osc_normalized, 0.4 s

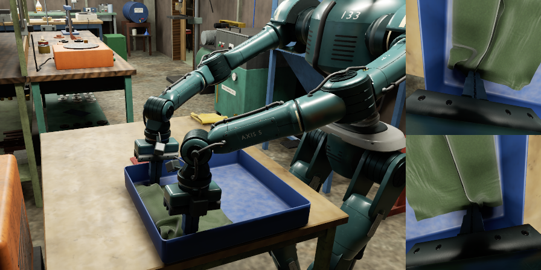R 597 -101 19, 9 -1 -100, 99 -6 9, 2. L 614 161 19, 8 0 -100, -99 8 -8, 2. Base. Camera 891 757 518, -43 -83 -37, -89 45 2

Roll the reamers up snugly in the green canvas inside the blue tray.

[0.029, -0.002, 0.002, -0.004, -0.014, -0.001, 0.95, 0.027, 0.001, 0.000, 0.004, -0.018, 0.005, 0.95, 0.000, 0.000, 0.000]
